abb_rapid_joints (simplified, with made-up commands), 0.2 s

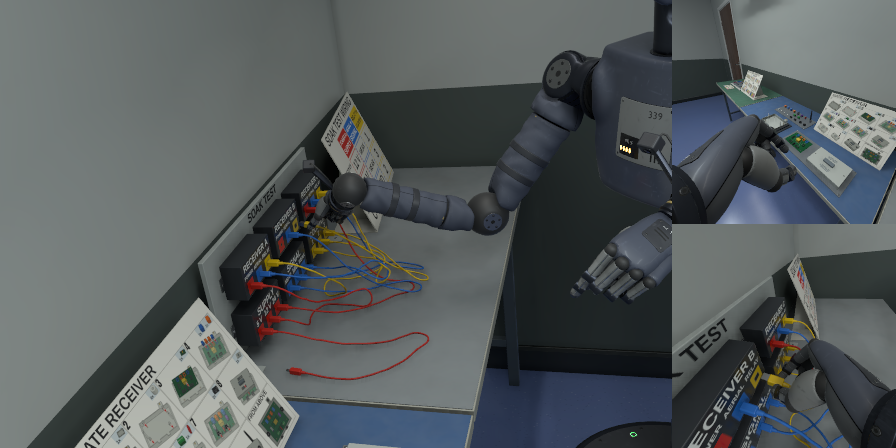R joints 33 12 19 81 -51 -92 116, 549 -584 177, 46 -49 -74, -72 -69 0, 2, tips 17 35 124, 16 59 125, 7 45 63, -10 43 56, -22 42 51. L joints 31 25 14 128 39 -98 47, 534 277 384, 41 -52 -75, -89 -40 -21, 11, tips 15 -28 124, 15 -65 126, 6 -43 74, -10 -40 66, -22 -39 59. Torso joints 758. Base. Camera 1181 953 953, -37 -82 -43, -87 47 -15
T_ROB_R: MoveAbsJ [32.7,11.8,19.0,80.6,-51.1,-91.6,116.0], v10, fine, tool0;
T_ROB_R: g_MoveTo 2.1;
T_ROB_R: Set_thumb [17.4,34.7,123.6];
T_ROB_R: Set_index [15.6,58.5,125.5];
T_ROB_R: Set_middle [6.9,45.1,62.7];
T_ROB_R: Set_ring [-10.2,42.8,56.2];
T_ROB_R: Set_little [-21.9,41.7,50.7];
T_ROB_L: MoveAbsJ [30.7,24.7,13.7,128.4,38.6,-98.2,47.2], v10, fine, tool0;
T_ROB_L: g_MoveTo 10.8;
T_ROB_L: Set_thumb [14.8,-28.2,124.2];
T_ROB_L: Set_index [15.4,-64.7,125.7];
T_ROB_L: Set_middle [6.2,-43.3,74.0];
T_ROB_L: Set_ring [-9.6,-39.8,65.7];
T_ROB_L: Set_little [-21.7,-39.4,59.4];
Set_torso [758.1];
Set_base [0.0,0.0,0.0];

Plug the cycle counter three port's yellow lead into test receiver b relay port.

T_ROB_R: MoveAbsJ [32.1,11.8,19.0,81.3,-50.6,-91.0,115.6], v20, fine, tool0;
T_ROB_R: g_MoveTo 0.0;
T_ROB_R: Set_thumb [19.5,55.8,115.5];
T_ROB_R: Set_index [19.9,35.8,116.0];
T_ROB_R: Set_middle [6.9,45.2,63.3];
T_ROB_R: Set_ring [-10.5,42.3,55.8];
T_ROB_R: Set_little [-21.5,41.7,50.7];
T_ROB_L: g_MoveTo 10.9;
T_ROB_L: Set_thumb [15.1,-27.8,124.2];
T_ROB_L: Set_index [15.2,-64.5,125.6];
T_ROB_L: Set_middle [6.1,-43.4,74.2];
T_ROB_L: Set_little [-21.5,-39.4,59.4];
Set_base [-0.1,-0.1,0.0];
